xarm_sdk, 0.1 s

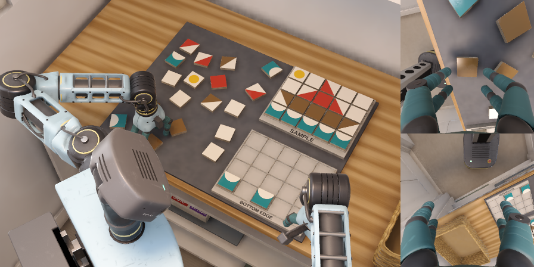R 371 -175 335, 0 0 -100, 0 100 0, 112, tips 19 -66 131, 19 66 131, -19 66 131, -19 -66 131. L 269 401 62, 1 -1 -100, 95 30 0, 54, tips 18 35 131, 19 -36 131, -19 -35 131, -19 35 131. Base. Camera -41 -523 1509, 25 50 -83, 87 -50 -4
right.set_servo_cartesian([371.2, -174.7, 335.1, 179.9, -0.1, -180.0])
right.set_gripper_position(850)
right.move_thumb(18.6, -65.8, 131.2)
right.move_index(18.6, 65.7, 131.2)
right.move_middle(-18.6, 65.7, 131.2)
right.move_ring(-18.6, -65.7, 131.2)
left.set_servo_cartesian([268.5, 401.1, 61.7, 179.9, 0.7, 107.8])
left.set_gripper_position(412)
left.move_thumb(18.4, 34.8, 130.5)
left.move_index(18.6, -35.5, 130.9)
left.move_middle(-18.6, -35.3, 130.9)
left.move_ring(-18.6, 34.6, 130.7)
base.move(0.0, 0.0, 0.0)

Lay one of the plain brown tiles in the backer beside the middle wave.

right.set_servo_cartesian([371.4, -174.6, 335.1, 179.9, -0.1, -180.0])
left.set_servo_cartesian([264.0, 410.7, 48.4, 179.9, 0.2, 106.8])
left.set_gripper_position(408)
left.move_thumb(18.4, 34.6, 130.5)
left.move_index(18.6, -35.7, 130.9)
left.move_middle(-18.6, -35.0, 130.9)
left.move_ring(-18.6, 34.9, 130.7)
